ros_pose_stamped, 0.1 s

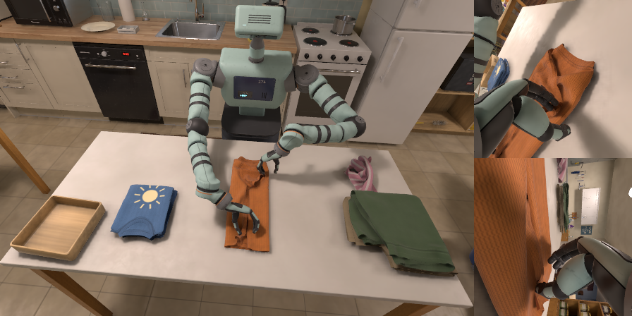R 729 10 846, 61 28 -75, -17 96 22, 36, tips 12 15 105, 17 64 105, 3 64 105. L 453 90 858, 14 15 -98, 1 99 16, 36, tips 12 -15 105, 18 -64 105, 4 -64 105. Base. Camera 1162 -9 1610, -72 -4 -70, -8 100 2
right_pose: {position: {x: 0.7290, y: 0.0095, z: 0.8457}, orientation: {x: -0.042, y: 0.933, z: 0.134, w: 0.331}}
right_gripper: {position: 0.0361}
right_thumb: {thumb_x: 0.0124, thumb_y: 0.0148, thumb_z: 0.1047}
right_index: {index_x: 0.0174, index_y: 0.0637, index_z: 0.1052}
right_middle: {middle_x: 0.0031, middle_y: 0.0635, middle_z: 0.1053}
left_pose: {position: {x: 0.4527, y: 0.0898, z: 0.8580}, orientation: {x: 0.013, y: 0.994, z: 0.079, w: 0.070}}
left_gripper: {position: 0.0359}
left_thumb: {thumb_x: 0.0125, thumb_y: -0.0151, thumb_z: 0.1045}
left_index: {index_x: 0.0177, index_y: -0.0636, index_z: 0.1052}
left_middle: {middle_x: 0.0037, middle_y: -0.0636, middle_z: 0.1051}
base: {forward: 0.0000, left: 0.0000, turn_left: 0.000}

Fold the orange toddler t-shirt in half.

right_pose: {position: {x: 0.7284, y: 0.0094, z: 0.8490}, orientation: {x: -0.042, y: 0.933, z: 0.134, w: 0.331}}
right_gripper: {position: 0.0358}
right_thumb: {thumb_x: 0.0126, thumb_y: 0.0147, thumb_z: 0.1047}
right_index: {index_x: 0.0173, index_y: 0.0637, index_z: 0.1052}
right_middle: {middle_x: 0.0031, middle_y: 0.0636, middle_z: 0.1053}
left_pose: {position: {x: 0.4528, y: 0.0900, z: 0.8608}, orientation: {x: 0.013, y: 0.994, z: 0.078, w: 0.070}}
left_gripper: {position: 0.0357}
left_thumb: {thumb_x: 0.0122, thumb_y: -0.0154, thumb_z: 0.1044}
